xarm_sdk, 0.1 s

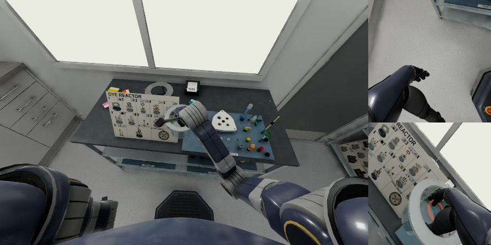R 438 32 1050, 0 0 -100, 96 29 0, 55, tips 13 24 125, 24 98 126, 6 90 127, -10 40 66, -22 39 60. L 29 468 573, -38 -44 -81, -38 -72 57, 96, tips 15 12 123, 21 -106 124, 4 -106 125, -13 -107 122, -28 -104 102. Base. Camera 104 5 1550, 57 2 -82, 4 -100 0
right.set_servo_cartesian([438.1, 31.6, 1049.6, 179.9, 0.0, 106.6])
right.set_gripper_position(485)
right.move_thumb(12.7, 24.1, 125.3)
right.move_index(24.0, 98.0, 125.7)
right.move_middle(6.1, 89.9, 126.8)
right.move_ring(-10.1, 40.0, 66.3)
right.move_little(-21.7, 39.0, 59.6)
left.set_servo_cartesian([29.0, 468.1, 573.1, 144.7, 6.3, -32.2])
left.set_gripper_position(850)
left.move_thumb(15.1, 12.0, 123.1)
left.move_index(21.1, -105.7, 124.2)
left.move_middle(4.0, -106.2, 125.3)
left.move_ring(-12.5, -106.9, 121.5)
left.move_little(-28.1, -104.4, 102.2)
base.move(0.0, 0.0, 0.0)

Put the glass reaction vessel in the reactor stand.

right.set_servo_cartesian([438.0, 31.5, 1051.2, 179.8, 0.0, 106.6])
right.set_gripper_position(850)
right.move_thumb(16.9, -15.1, 120.1)
right.move_index(23.9, 98.1, 125.7)
right.move_middle(4.4, 120.3, 117.0)
right.move_ring(-9.7, 40.0, 66.3)
right.move_little(-21.2, 39.0, 59.4)
left.set_servo_cartesian([29.0, 468.0, 573.0, 144.7, 6.3, -32.2])
base.move(4.6, -1.7, 1.5)
